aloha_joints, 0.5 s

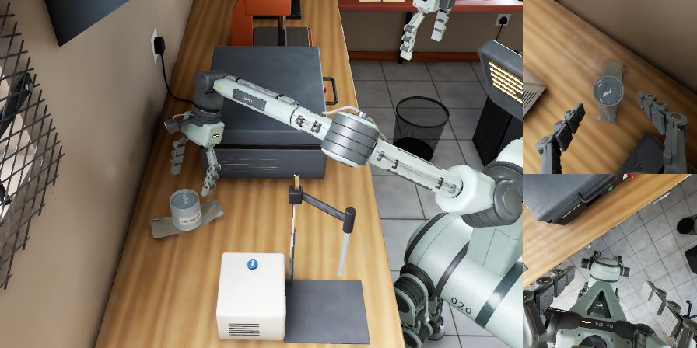R joints 153 13 -110 80 -30 100 -119, 407 11 325, 0 0 -100, 0 -100 0, 116. L joints -45 139 26 58 111 -85 91, 614 570 119, -2 37 -93, 100 6 0, 95. Torso joints 287. Camera -119 1032 932, 53 -50 -68, -69 -72 -1
[-0.789, 2.420, 0.454, 1.012, 1.935, -1.482, 1.596, 0.82, 2.679, 0.224, -1.928, 1.395, -0.519, 1.753, -2.076, 1.00, 0.287]

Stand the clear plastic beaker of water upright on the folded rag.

[-0.780, 2.432, 0.548, 0.974, 1.891, -1.584, 1.590, 0.82, 2.679, 0.225, -1.928, 1.397, -0.519, 1.752, -2.076, 1.00, 0.287]
